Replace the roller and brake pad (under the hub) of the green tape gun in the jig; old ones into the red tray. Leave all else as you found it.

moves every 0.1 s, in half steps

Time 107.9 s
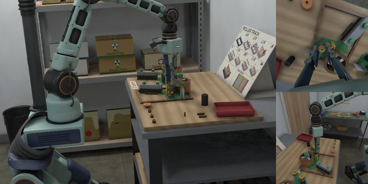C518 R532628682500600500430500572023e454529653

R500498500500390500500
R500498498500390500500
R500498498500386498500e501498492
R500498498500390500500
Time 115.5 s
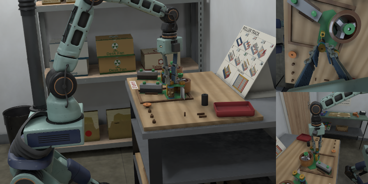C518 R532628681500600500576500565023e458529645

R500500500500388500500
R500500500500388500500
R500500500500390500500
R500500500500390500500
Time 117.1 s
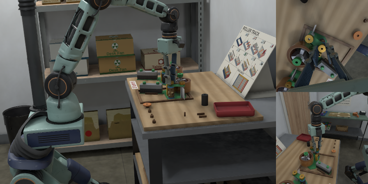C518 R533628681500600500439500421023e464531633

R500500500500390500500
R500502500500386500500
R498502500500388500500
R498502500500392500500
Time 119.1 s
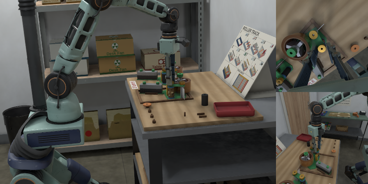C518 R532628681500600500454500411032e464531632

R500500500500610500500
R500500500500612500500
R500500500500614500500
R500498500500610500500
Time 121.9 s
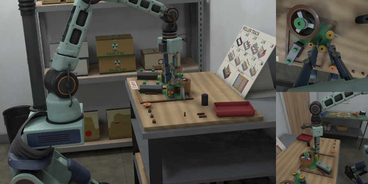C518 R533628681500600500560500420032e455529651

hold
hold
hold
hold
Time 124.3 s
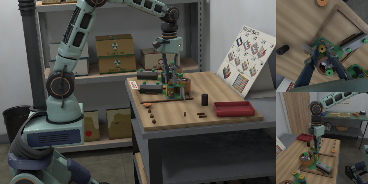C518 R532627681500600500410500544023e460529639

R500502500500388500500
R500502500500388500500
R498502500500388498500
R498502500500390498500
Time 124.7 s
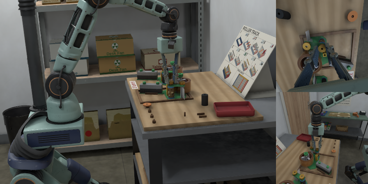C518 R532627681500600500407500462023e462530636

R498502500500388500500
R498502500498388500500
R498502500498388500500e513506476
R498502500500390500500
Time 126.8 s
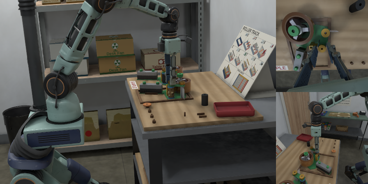C518 R532628682500600500534500406032e467532629

R500498500500610500500
R500498500500610500500
R500500500500610500500
R500500500500610500500
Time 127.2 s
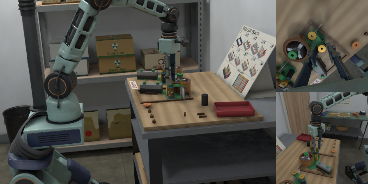C518 R532627681500600500454500411032e464530633

R500500500500612500500
R500500500500614500500
R500500500500614500500
R500500500500610500500
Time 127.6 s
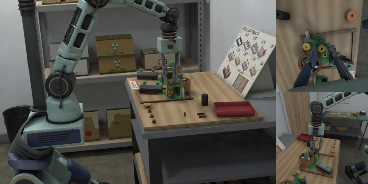C518 R532628681500600500401500485032e462530637

R500500500500612500500
R500500500500612500500
R500500500500614500500
R500500500500612500500
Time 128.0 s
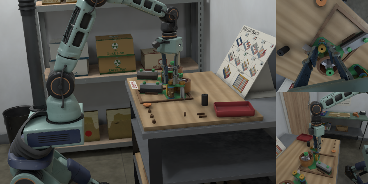C518 R532628681500600500423500564032e460529640

R500500500500610500500
R500500500502612500500
R500500500502612500500
R500500500500610500500
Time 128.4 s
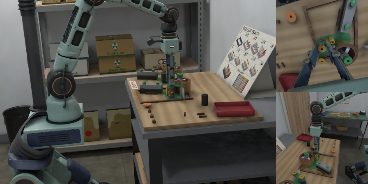C518 R532628681500600500485500599032e458529643

R500500500500610500500
R500500500500612500500
R500500500500612500500
R502500500500612500500
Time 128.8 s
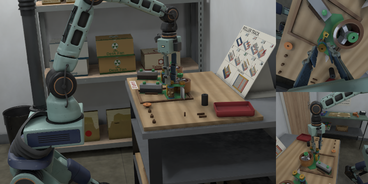C518 R532628681500600500571500570032e457529646

R500500500502610500500
R500500500502610500500
R500500500500612500500
R500500500500612500500
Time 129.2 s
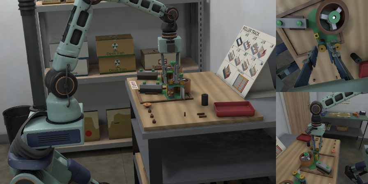C518 R532627681500600500600500505032e456529648

R500500500500612500500
R500500500500612500500
R500500500500596500500
R500500500500556500500
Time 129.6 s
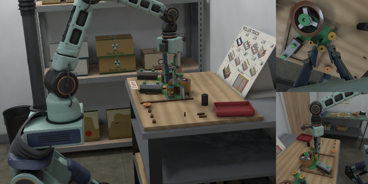C518 R533627681500600500572500430032e455529651

R500500500500520500500
hold
R500500500500498500483
hold
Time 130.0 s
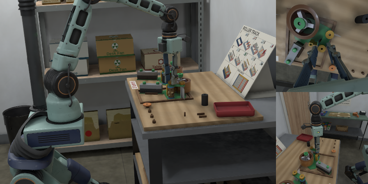C518 R533627681500600500560500420032e455529651

hold
hold
R500500500
hold
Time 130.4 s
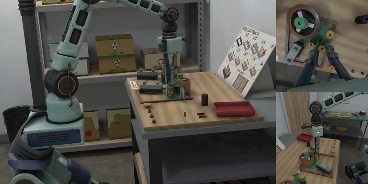C518 R532627681500600500560500420023e455529651

R500500500500486500500
R500500500500446500500
R500500500500408500500
R500500500500392500500
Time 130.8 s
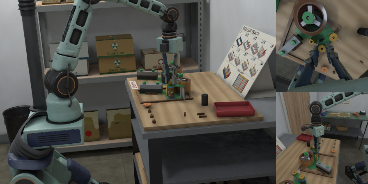C518 R532627681500600500585500448023e455529650

R500500500500388500500e508500481
R500500500500388500500
R500500500500388500500
R500500500500388500500
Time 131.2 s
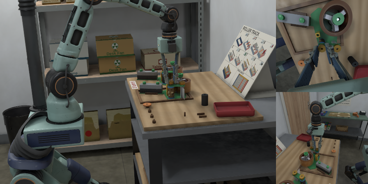C518 R532627681500600500596500528023e457529646

R500500500500388500500
R500500500500390500500
R500500500500390500500
R500500500500388498500
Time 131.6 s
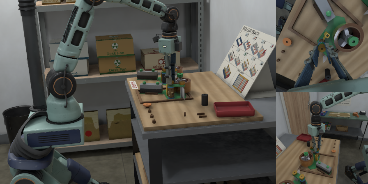C518 R532627681500600500543500590023e458529644

R500500500500388498500
R500500500500388500500
R500500500498390500500
R500500500498390500500
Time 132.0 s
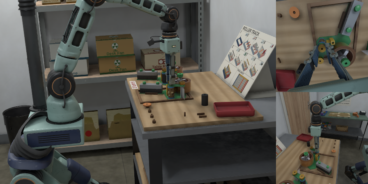C518 R532627681500600500463500593023e459529642

R500500500500388500500
R500500500500390500500
R498500500500390498500
R498500500500388498500
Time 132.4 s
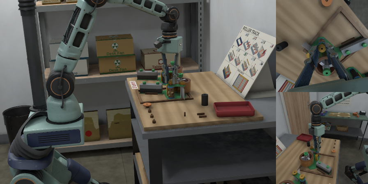C518 R532627681500600500410500544023e460529639

R498500500498386500500
R500500500498388500500
R500500500500390500500e511504478
R500500500500390500500
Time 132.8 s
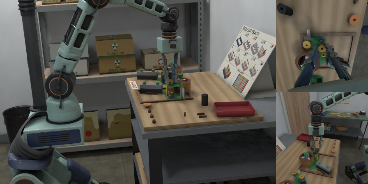C518 R532627682500600500411500453023e463530635

R500500500500388500500
R500500500500390500500
R500500500500388500500
R500500500500388500500
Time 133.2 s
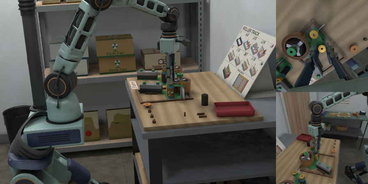C518 R532627681500600500466500406023e465531631

R500500500500388500500
R500500500500390500500
R500498500500404500500e515510474
R500496500500442500500
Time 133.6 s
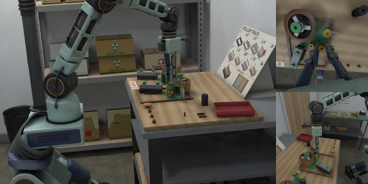C518 R532627682500600500552500415023e468533627

R500494500
hold
hold
hold
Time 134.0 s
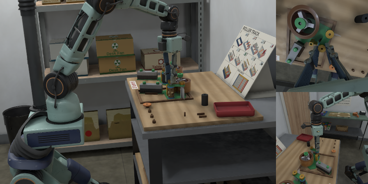C518 R532626682500600500559500419023e468533626

R500488500
R498476500500506500500e493496495
R492474501500540500500e484490504
R488480502500578500500e474484515
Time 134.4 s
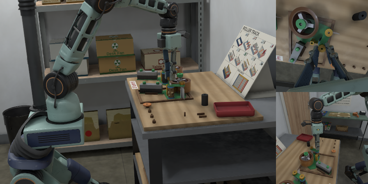C518 R532622682500600500548500412023e466532626

R482488504500598500500
R480494505500606500500
R482498504500608500500
R482500504500612500500
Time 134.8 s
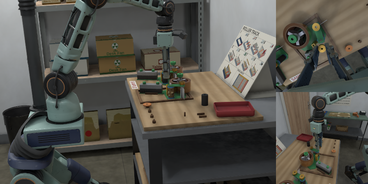C518 R528621682500600500473500404023e460528631

R480502505500608500500
R480504505500612500500
R480504505500612500500
R482506504500610502500
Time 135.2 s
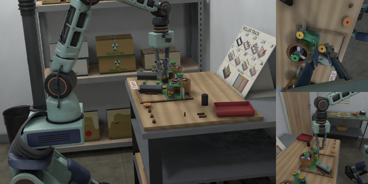C518 R524622683500600500411500455023e455526635

R480510503500610502500
R482514504500610500500
R482520504500608500500
R480530505500610500500
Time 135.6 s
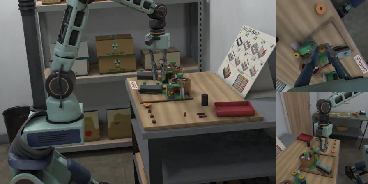C518 R520625684500600500406500535023e451525637

R482550504502604500500
R484566504502592500500
R490574503500562500500
R496568501500530500500
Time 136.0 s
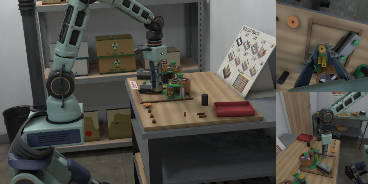C518 R516638685500600500447500585023e453526640

R500546500
R500526500
R498510500
hold
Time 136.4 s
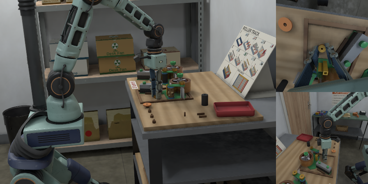C518 R516644685500600500450500587023e456527641

hold
R498504500500500500510
R498504500500500500509
R500502500
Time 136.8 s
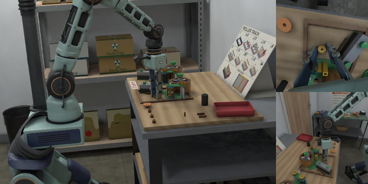C518 R516645685500600500450500587031e456527641

hold
R500490500
R500474500
R502452500500506500500
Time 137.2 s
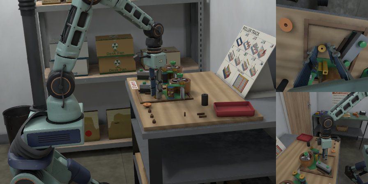C518 R516642685500600500450500587032e455527640

R504432499500514500500
R512422498500538500500
R522428495500574500500
R528442494500600502500
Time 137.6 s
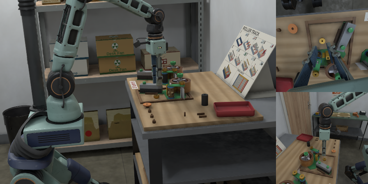C518 R519627685501600500478500598032e450525640

R531458494500610502500
R531474494500610500500
R531484494500610500500
R531488494500612500500
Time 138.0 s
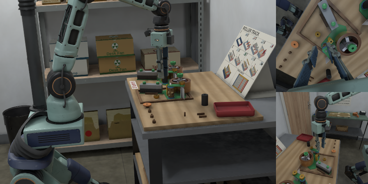C518 R525620683500600500558500582032e452526641

R531492494500610500500
R532494496500612500500
R531496494500612500500
R531498494500612500500e519510506
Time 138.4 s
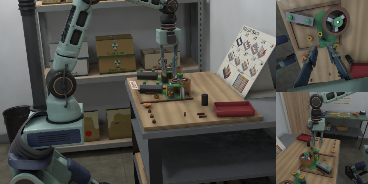C518 R532619682499600500599501513032e456528644

R531500494500612498500
R531500494500612498500
R530502496502610500500
R526504495502592500500
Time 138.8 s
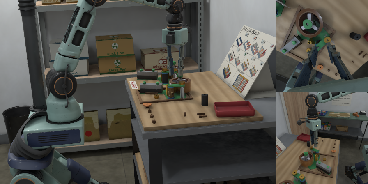C518 R538619681500600500582500443032e460530647

R518506496500564500500
R510506499500538500500
R508506499500530500500e498504529
R508508499500530500500e489508556
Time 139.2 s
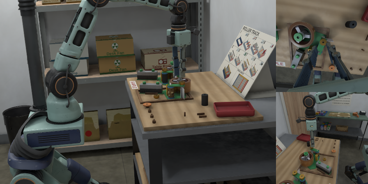C518 R542620680499600500546501411032e462531650

R508506501500530500500e485512570
R510504497500530500500e486520576
R510508497498528498500e489524574
R508516497498526498500e493528569
